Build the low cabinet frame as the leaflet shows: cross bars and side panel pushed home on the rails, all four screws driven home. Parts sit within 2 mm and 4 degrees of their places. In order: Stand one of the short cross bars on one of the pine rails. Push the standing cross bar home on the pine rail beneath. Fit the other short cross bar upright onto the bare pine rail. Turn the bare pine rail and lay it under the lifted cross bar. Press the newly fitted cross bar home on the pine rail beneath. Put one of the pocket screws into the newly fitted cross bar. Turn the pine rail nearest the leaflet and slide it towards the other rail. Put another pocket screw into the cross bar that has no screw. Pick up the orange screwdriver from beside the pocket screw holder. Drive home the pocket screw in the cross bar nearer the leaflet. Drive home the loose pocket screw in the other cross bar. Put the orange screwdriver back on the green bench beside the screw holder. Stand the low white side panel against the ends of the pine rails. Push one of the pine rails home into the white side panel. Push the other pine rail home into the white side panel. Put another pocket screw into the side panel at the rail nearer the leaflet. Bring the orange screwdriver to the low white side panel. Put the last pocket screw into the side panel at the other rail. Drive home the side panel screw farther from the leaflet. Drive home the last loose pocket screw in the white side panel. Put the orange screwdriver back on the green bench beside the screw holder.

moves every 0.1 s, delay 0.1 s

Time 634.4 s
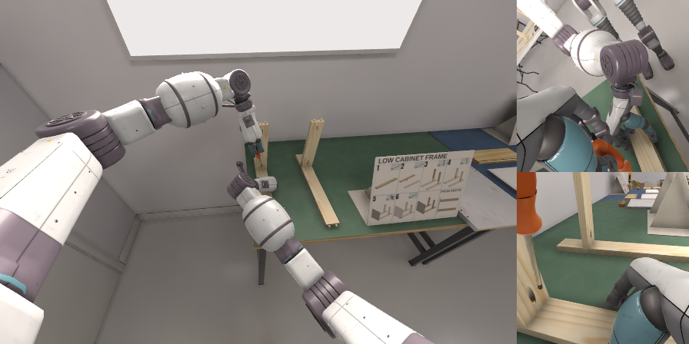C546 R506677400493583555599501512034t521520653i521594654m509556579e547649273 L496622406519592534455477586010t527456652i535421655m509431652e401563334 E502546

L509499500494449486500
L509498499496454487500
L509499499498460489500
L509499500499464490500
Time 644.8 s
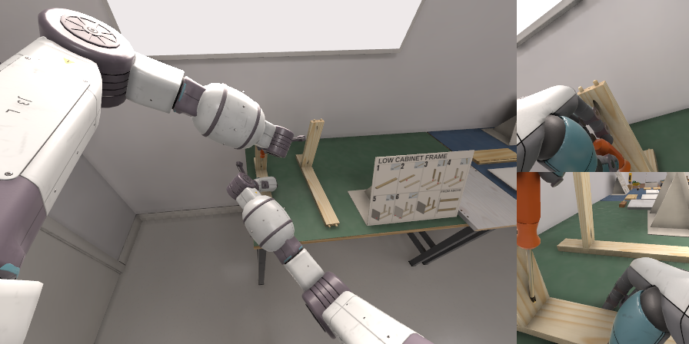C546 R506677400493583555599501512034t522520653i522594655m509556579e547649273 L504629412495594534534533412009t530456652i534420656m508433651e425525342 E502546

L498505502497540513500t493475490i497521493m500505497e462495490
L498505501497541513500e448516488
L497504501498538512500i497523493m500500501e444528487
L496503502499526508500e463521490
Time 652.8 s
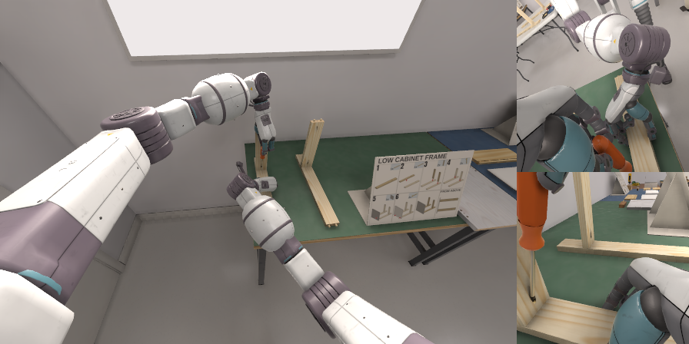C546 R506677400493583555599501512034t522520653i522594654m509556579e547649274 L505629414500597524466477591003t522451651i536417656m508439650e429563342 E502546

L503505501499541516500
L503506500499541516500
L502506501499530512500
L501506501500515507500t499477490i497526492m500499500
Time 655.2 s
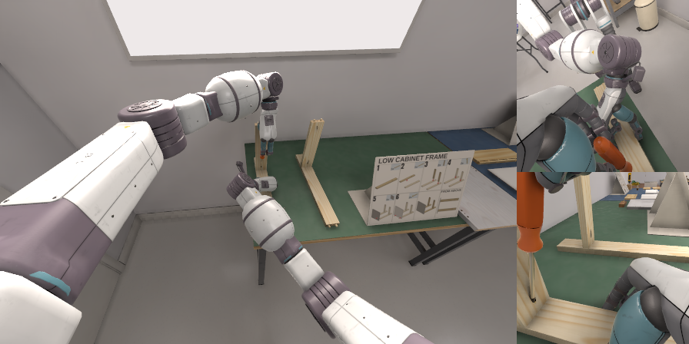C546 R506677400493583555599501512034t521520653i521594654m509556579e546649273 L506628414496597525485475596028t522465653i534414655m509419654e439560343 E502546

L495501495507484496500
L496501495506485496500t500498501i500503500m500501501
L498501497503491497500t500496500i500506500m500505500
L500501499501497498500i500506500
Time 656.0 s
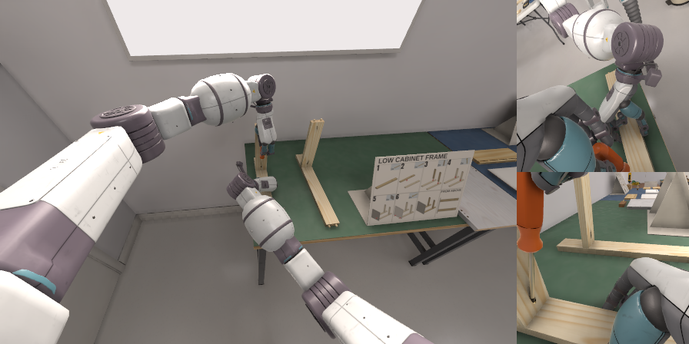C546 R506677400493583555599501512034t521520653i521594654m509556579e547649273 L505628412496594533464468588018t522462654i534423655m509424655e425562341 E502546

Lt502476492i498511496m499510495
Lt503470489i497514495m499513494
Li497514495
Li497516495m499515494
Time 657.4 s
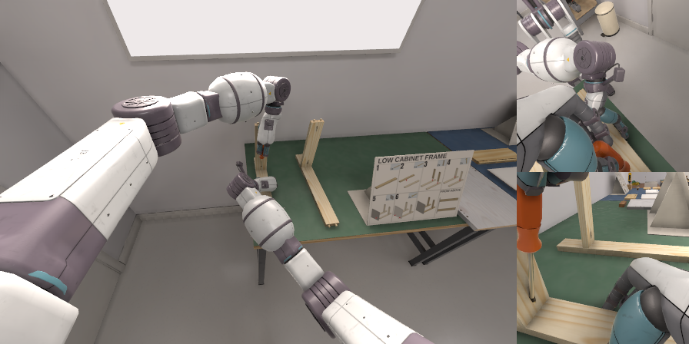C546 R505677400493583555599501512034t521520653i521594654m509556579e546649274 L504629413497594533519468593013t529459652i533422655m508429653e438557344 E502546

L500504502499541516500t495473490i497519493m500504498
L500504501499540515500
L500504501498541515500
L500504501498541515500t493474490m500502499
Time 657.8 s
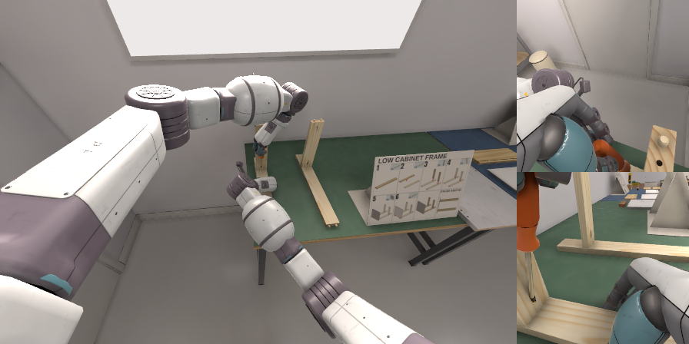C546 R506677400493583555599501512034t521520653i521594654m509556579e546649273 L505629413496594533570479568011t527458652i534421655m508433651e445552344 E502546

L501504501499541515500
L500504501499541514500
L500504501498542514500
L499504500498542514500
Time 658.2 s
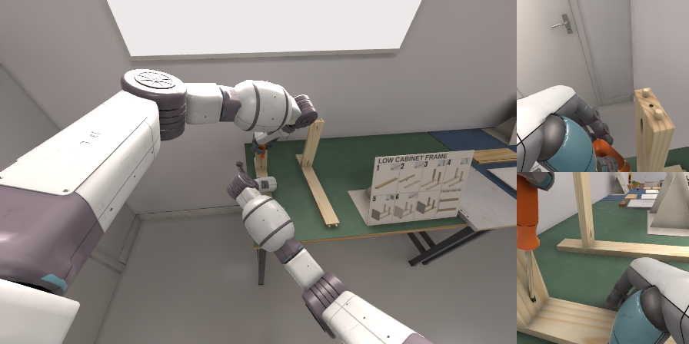C546 R506677400493583555599501512034t521520653i521594654m509556579e547649273 L505629413495594534598497521011t526458652i534421655m508432651e444545345 E502546

L500505500498541514500t492474490i497521493m500502500
L500505500498541514500
L500505500498542514500
L499505499498542514500e471487497
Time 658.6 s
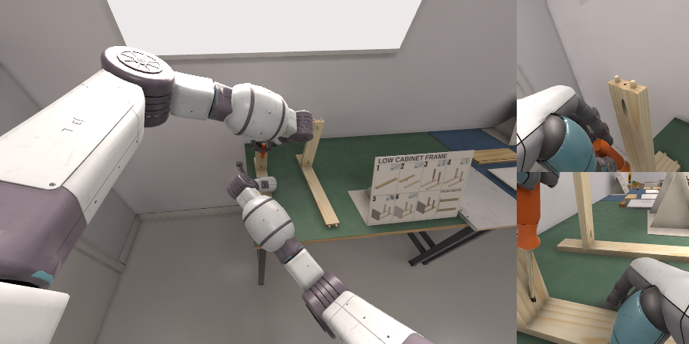C546 R506677400493583555599501512034t521520653i521594654m509556579e547649273 L505629413495594533593517466011t524458652i534421655m508432652e439536344 E502546

L499504499498542514500e468488496
L499504499497541514500
L499504500497542513500
L499504500497542513500
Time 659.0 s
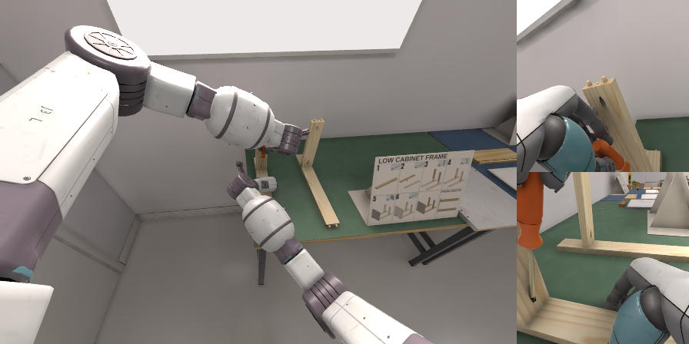C546 R506677400493583555599501512034t521520653i521594654m509556579e547649273 L505629412495594534556531423011t523457652i534421655m508432652e429529343 E502546

L498504499497542513500
L498504499497542514500e466487490
L498504499497542514500e453506488
L498504500497539512500e447521487
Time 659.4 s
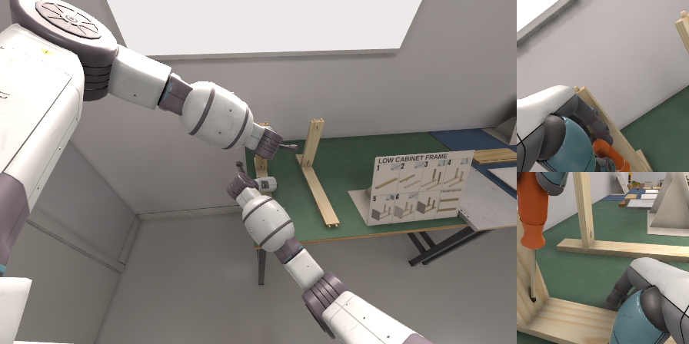C546 R506677400493583555599501512034t521520653i521594654m509556579e547649273 L505629412495594534500534406011t523458652i534421655m508432652e418520339 E502546

L497504500498526507500e461519490
Lt494474490m501501500e482510495
L500504500499504500500
hold
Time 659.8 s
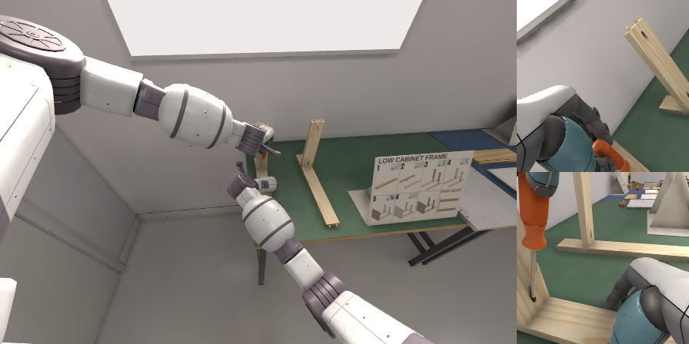C546 R506677400493583555599501512034t522520653i521594654m509556579e547649273 L505630412495594534464530412011t523458652i534421655m508432652e405526336 E502546

hold
L497502500500487495500
L496501499501474490500
L498499497501471489500
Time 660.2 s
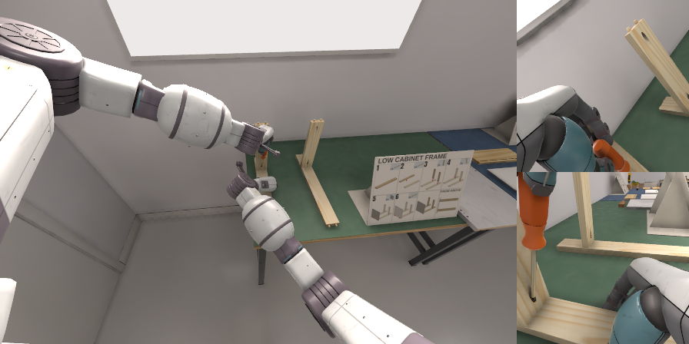C546 R506677400493583555599501512034t521520653i521594654m509556579e547649273 L504630412496594534469531410011t520457652i534422655m509431653e404527336 E502546

L500497497501477491500t500475490i496520492
L501492496500485495500t503476491m500506498
L500490494500490497500t508477492m499508497
L498485490501486494500
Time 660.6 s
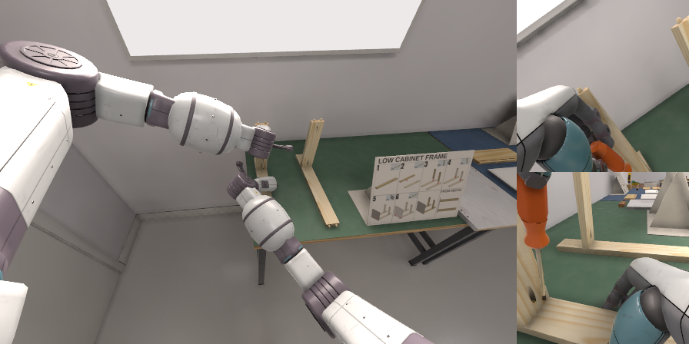C546 R506677400493583555599501512034t521520653i521594654m509556579e546649273 L504628411498594534504534406008t511455651i534426654m509427654e406534337 E502546

L495486485501477488500t510479493i497514494m499507497
L492490484500464482500t511478492i497515494m500508497e507516504
L490495487499453477500t512476492i496516494e513526506
L489500492497447475500e517534506
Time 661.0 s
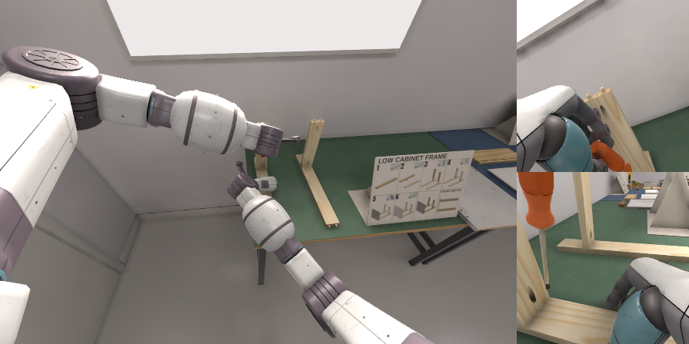C546 R506677400493583555599501512034t521520653i521594654m509556579e547649273 L502622406502594535537532413009t513456651i535426654m508428654e407536338 E502546

L488501497496445474500t512476491i496517493e516536504
L489502499494445474500e517522504
L489504499493446475500e517507504
L491502500491446476500e516490505
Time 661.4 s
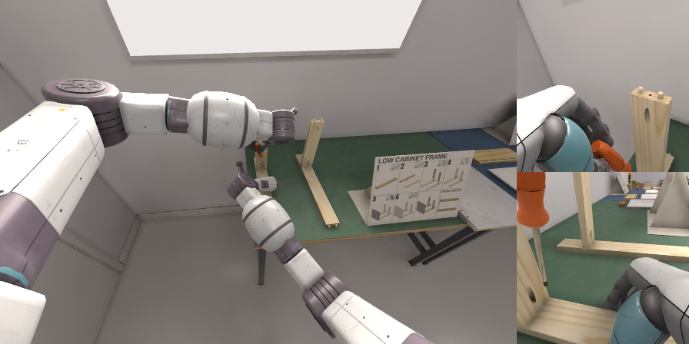C546 R506677400493583555599501512034t521520653i521594654m509556579e547649273 L498622404512593535593503462009t515456652i534424655m509428654e412548339 E502546

L493501500490446476500t511476491i496520492e509497503
L494500501489446476500e502512500
L494501502488447477500
L495500503487448477500t512475491
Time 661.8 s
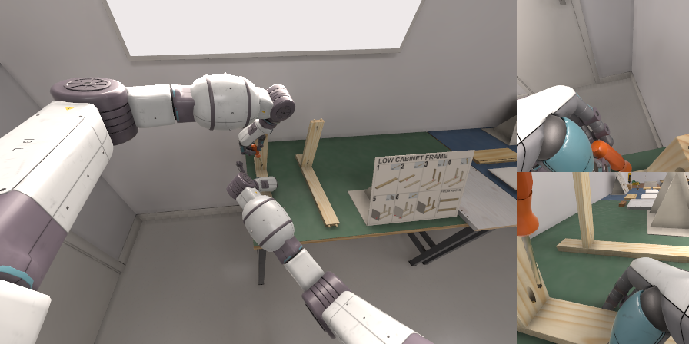C546 R505677400493583555599501512034t521520653i521594654m509556579e546649273 L495623404517592535588470535010t516456652i534423655m509429654e415549340 E502546

L497501502487448478500
L499501502487448479500
L501499502488448480500
L502499503489447480500
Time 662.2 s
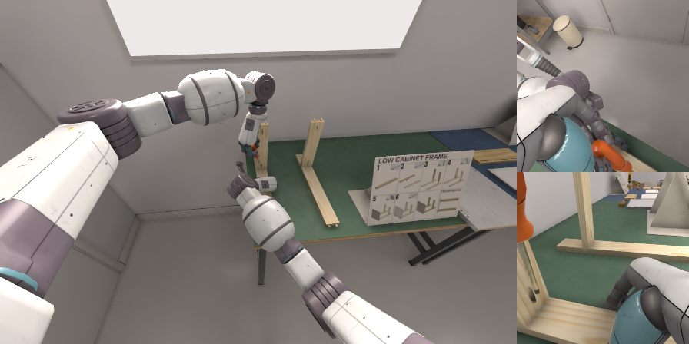C546 R506677400493583555599501512034t521520653i521594654m509556579e547649273 L495623405520592533531462587010t518456652i534423655m509429654e412559338 E502546

L503499502489447481500t512475490i496522491
L504499502490447482500e469530481
L506498502491447483500e466528479
L508498501492447484500
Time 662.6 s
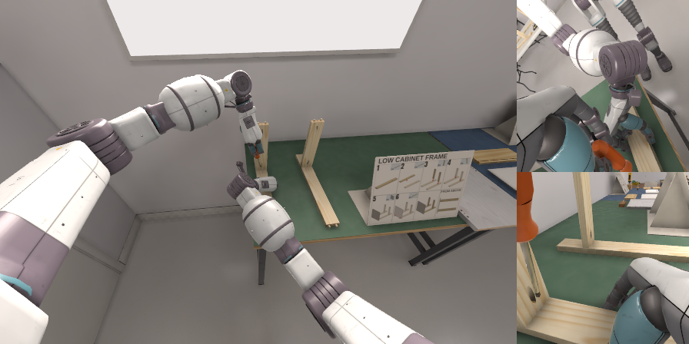C546 R506677400493583555599501512034t521520653i521594654m509556579e547649273 L496623405517592534455476586010t519457652i534422655m509430653e402569333 E502546

L510499500494448485500
L510498500496452487500m499504498
L510498500498456488500
L511499501499460490500
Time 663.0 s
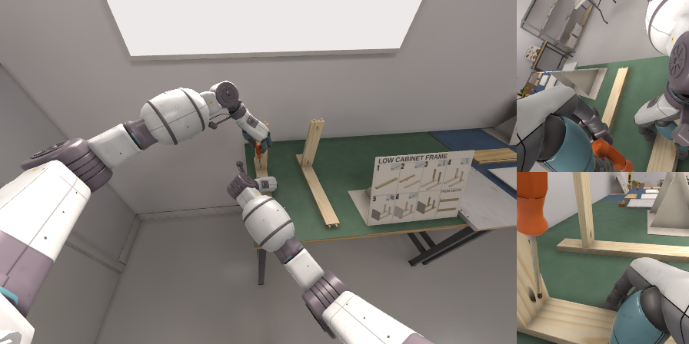C546 R506677400493583555599501512034t521520653i521594654m509556579e547649273 L500622406508593535407495536010t520457652i534422655m509431653e390576325 E502546

L513502503500464493500
L512504506500471495500
L508509509501484497500
L502510510501494499500
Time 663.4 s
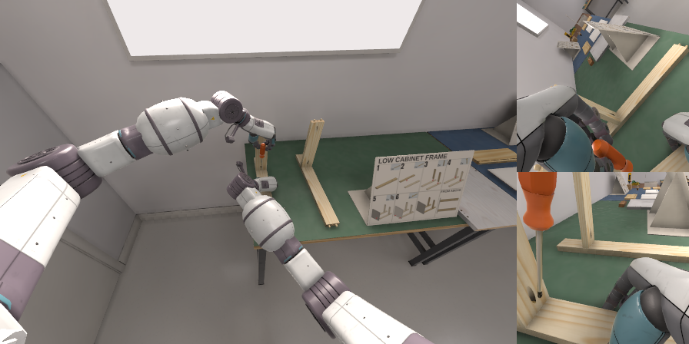C546 R506677400493583555599501512034t521520653i521594654m509556579e547649273 L503623407499593536401504487010t520457652i534422655m508431653e386577323 E502546

L499507507
L499502503
hold
hold
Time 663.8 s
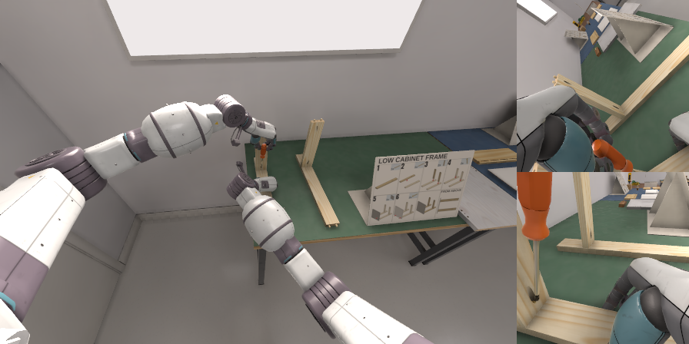C546 R506677400493583555599501512034t521520653i521594654m509556579e547649273 L504625410498593536402505481010t520457652i534422655m508431653e387579323 E502546

L499501501502500499500
L499503503502500498500t511475491i496524491m500502499
L498505504502500498500
L499504504
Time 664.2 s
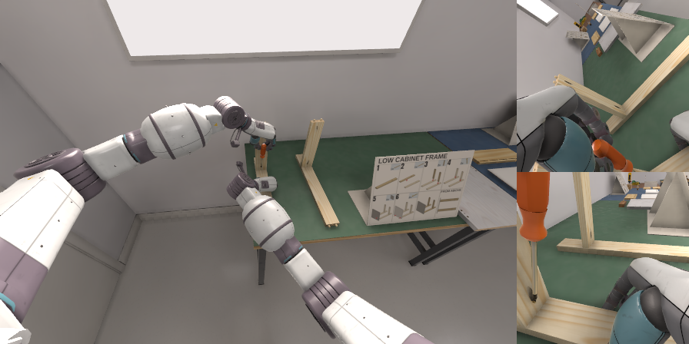C546 R506677400493583555599501512034t521520653i521594654m509556579e547649273 L504626411499593538402506481010t520457652i534422655m508431653e387580322 E502546

L500503503
hold
L500500500
hold
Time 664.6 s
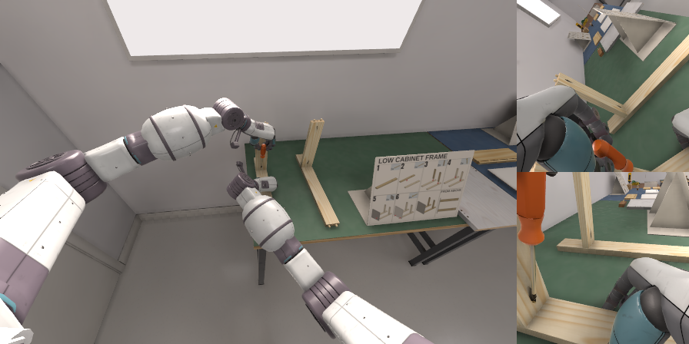C546 R506677400493583555599501512034t521520653i521594654m509556579e547649273 L504627412500592539402507482010t521457652i533421655m508431653e387581322 E502546

hold
L500500501
L500501502
L500503502
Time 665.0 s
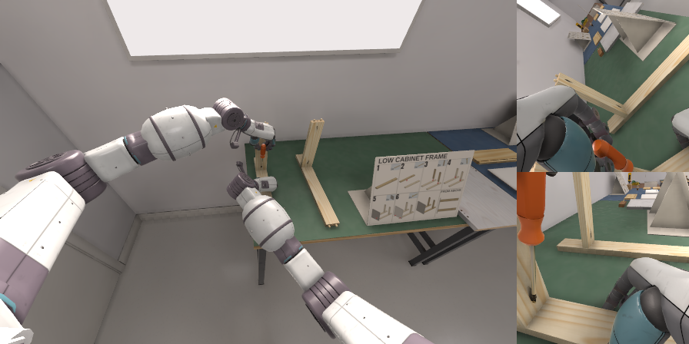C546 R506677400493583555599501512034t521520653i521594654m509556579e547649273 L504627412500592539402507482010t521457652i533421655m508431653e387581322 E502546

L500505502
L500506501
L500505501500500501500
L500504501500504502500
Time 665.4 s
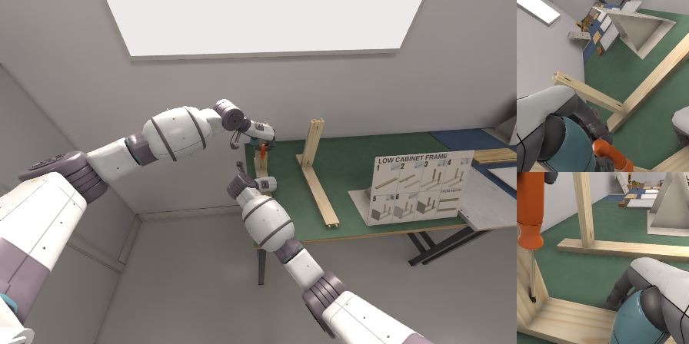C546 R506677400493583555599501512034t521520653i521594654m509556579e547649273 L503629413500592539402507482010t521457652i533421655m508431653e387581322 E502546

L500506502500510504500
L500506503499517506500
L500506503498523509500i497525490m500501500
L500506504498530511500
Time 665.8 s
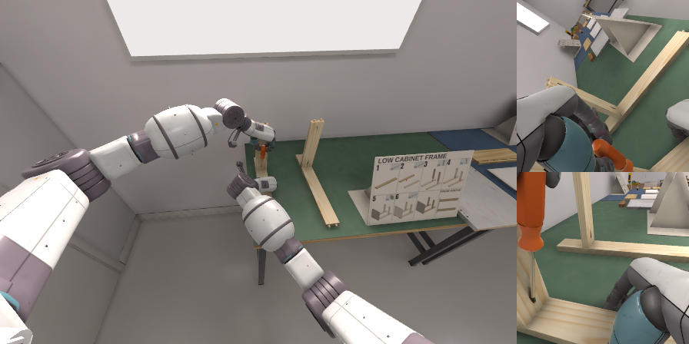C546 R506677400493583555599501512034t521520653i521594654m509556579e547649274 L504629413500592539400503494010t521457652i533421655m508431653e389580324 E502546

L501504504498536513500
L502505503497540514500
L502505503497541515500t507476491i495524491m500507495
L502505502497541516500
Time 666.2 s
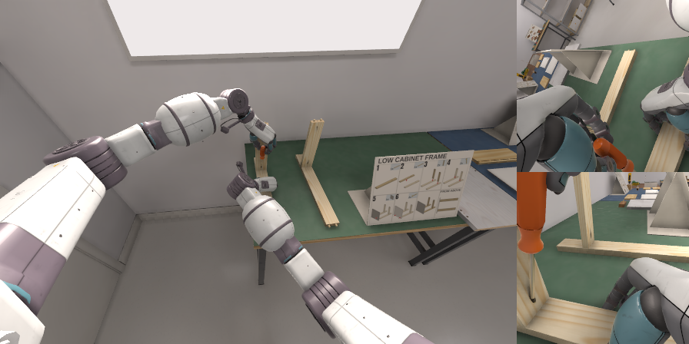C546 R506677400493583555599501512034t521520653i521594654m509556579e547649274 L504630414503593536409487539011t526457653i535420655m508432653e401575331 E502546

L501506502498541516500t500475491i496524492
L501506502498541516500
L501506502498541516500t496475491m500500501
L502506502498541516500
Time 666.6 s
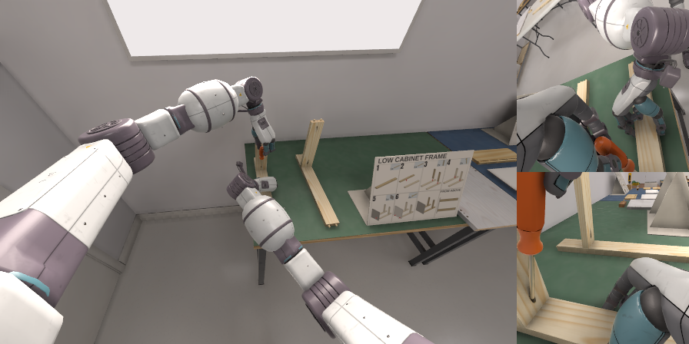C546 R506677400493583555599501512034t521520653i521594654m509556579e547649274 L505630414504594533447474581009t532458653i531418656m508439648e418568339 E502546

L502506502498541516500t493476491
L501506502498541516500
L501507501498541516500t491476491
L501507501499541516500
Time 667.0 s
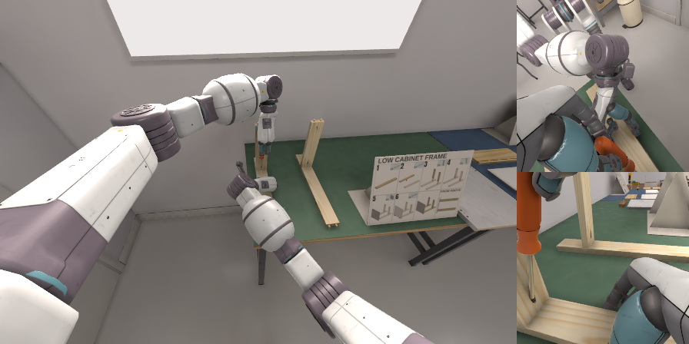C546 R506677400493583555599501512034t521520653i521594654m509556579e547649274 L505630413502596528503472596009t533458653i531418656m508438649e436561343 E502546

L501507501499541516500e529479503
L501502501499541516500t499484493i500509497m500502499e523474503
L500497499499541515500
L500500496498540515500t497510504i502495502m501494505
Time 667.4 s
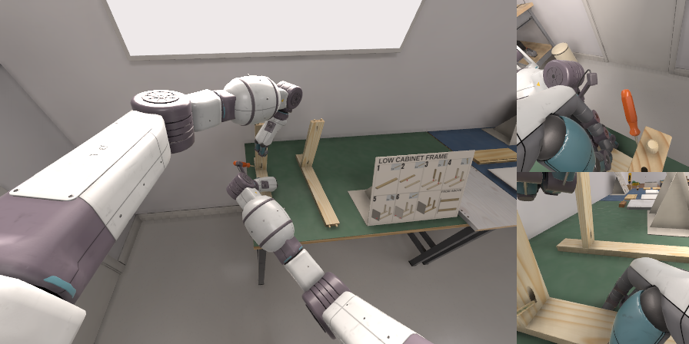C546 R506677399493583555599501512034t521520653i521594654m509556579e547649273 L505631413498596527559480578000t524446649i531432652m508438649e447553343 E502546

L500501497498540515500t497508505i502499502m501496505
L500501499499540515500t497506505
L500502499499532512500t499500502i501502501m500501502
Lt500496500i500505500m500502500
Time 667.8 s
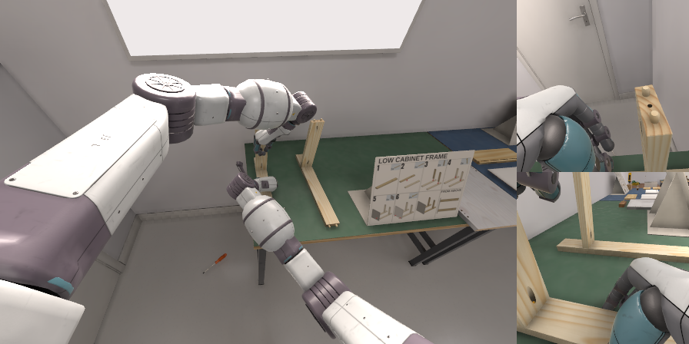C546 R506677400493583555599501512034t521520653i521594654m509556579e547649273 L505631412494596527594497534000t522453653i534430654m509434654e449547344 E502546

L499501499500504502500i500505500
L500501500500500500500t500491497i499504498m499504498
Lt502480492i498508496m499509495
Lt503473489i497510495m498512494
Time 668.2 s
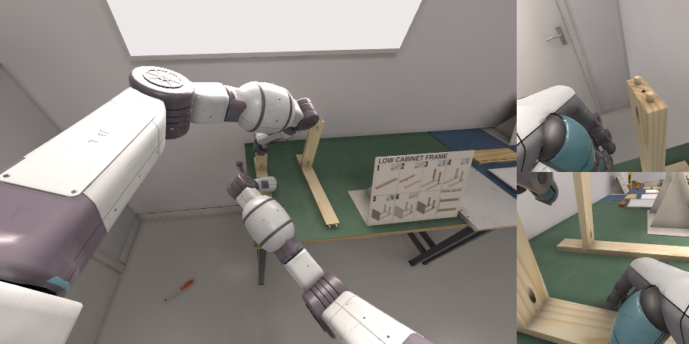C546 R506677400493583555599501512034t521520653i521594654m509556579e547649273 L505631412492596527598502520000t522449653i534435654m509435654e448545344 E502546

R500500500 L500500500t502482494i498507498m499508496
Lt501491497i499503499m500505498
Lt500499499i500499500m500501500
Lt500501499i501499500m499500500
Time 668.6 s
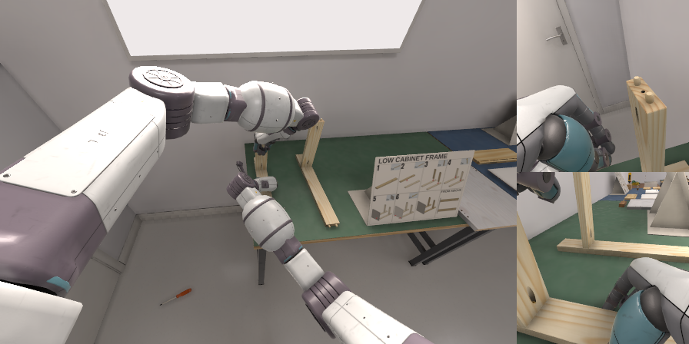C546 R506677400493583555599501512034t521520653i521594654m509556579e547649273 L505631412492596527598502521000t522445652i533434654m509437654e448545344 E502546

Lm499500500
Rt502518497i503482497 Lt500501500i500498501m500498500
Rt500503500i500497500 Lt500512502i502488502m501487502
Rt500499500i500501500 Lt499529502i500480501m501477502
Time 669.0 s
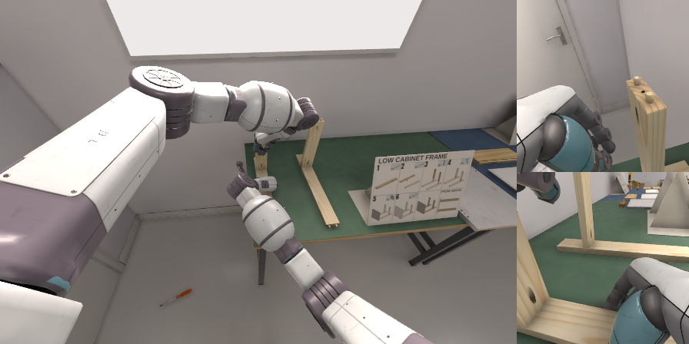C546 R506677400493583555599501512034t521520653i521594654m509556579e547649273 L505631412492596527598502521000t522448652i534433654m508436654e448545344 E502546

Lt499534500i500476500m500474500
Rt500499500i500501500 Lt500526499i498484499m500475499
Li499485499
Rt500496500i500503500 Lt500504500m500492500
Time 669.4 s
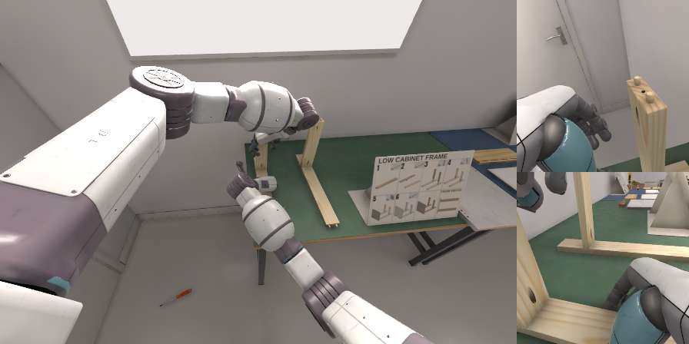C546 R506677400493583555599501512038t521518653i521596655m509556579e547649273 L505631412492596527598502521050t521479653i534409655m509409655e448545344 E502546

Rt500493500i500508500m500499506 Li500494500
Rt500491500i500511500m500500507
Rt501491500i500510500m500500507
Rt501495500m500500507
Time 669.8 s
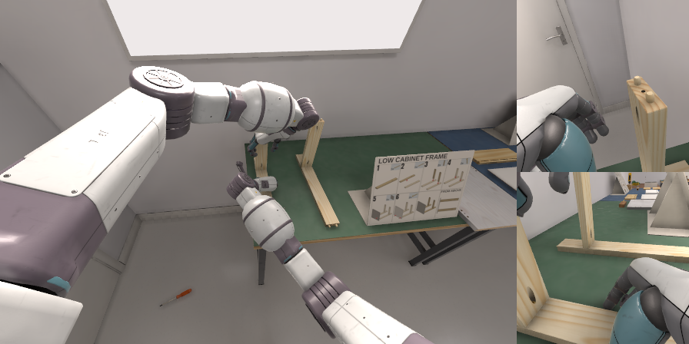C546 R506677400493583555599501512047t521512653i521604655m509555583e547649273 L505631412492596527598502521063t521483653i533400655m509400655e448545344 E502546

Rm500499506
Rm500499505
Rm500500503
R500496498
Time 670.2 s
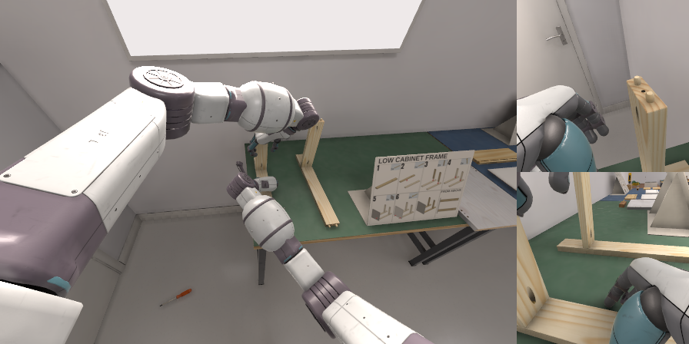C546 R506677400493583555599501512054t521507653i521609655m509554591e547649273 L505631412492596527598502521063t521483653i533400655m509400655e448545344 E502546

R502485494
R507475488499497502500
R516469482497492506500
R526472478495487510500e541508480
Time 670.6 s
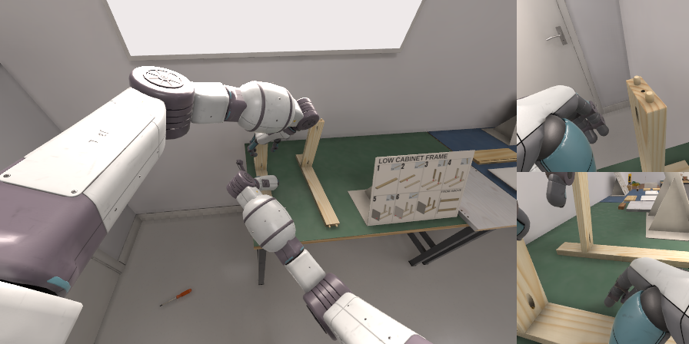C546 R507672397491584554599502513055t521507653i521609655m509554593e548650271 L505631412492596527598502521063t521483653i533400655m509400655e449545344 E502546

R535479477494483512500e554506478
R538485478494480512500e565502479
R539489477495479512500e567499476
R540490476496478511500e566496471
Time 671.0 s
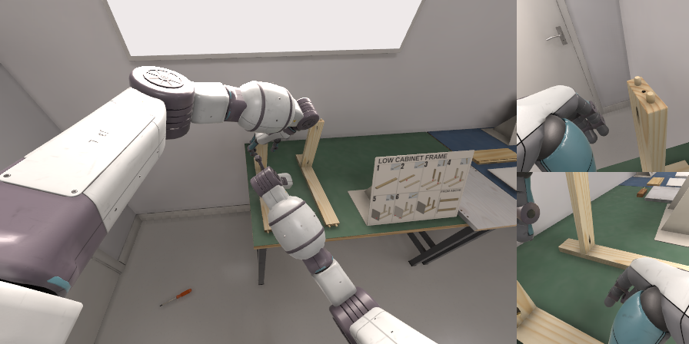C546 R517663388469584544593517533055t521507653i521609655m509554593e568652263 L505631412492596527598502521063t521483653i533400655m509400655e448545344 E502546

R542491474498478511500e565492465
R544491473500478510500e566488461
R545493470502477509500e568483456
R546495467505477508500e569478451
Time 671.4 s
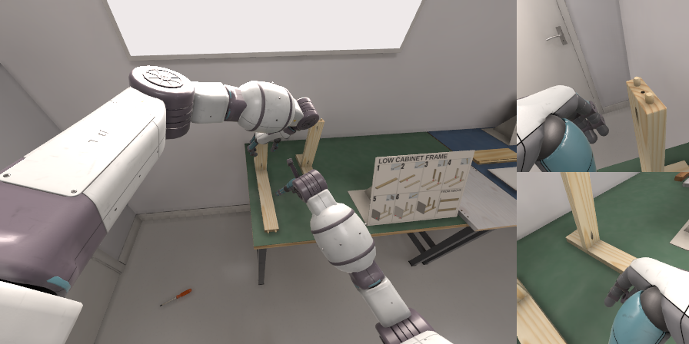C546 R533659377447580528576530558055t521507653i521609655m509554593e594650251 L505631412492596527598502521063t521483653i533400655m509400655e449545344 E502546

R546496466508478507500e569472445
R546499463510479505500
R544500462513481504500
R543502460516483502500
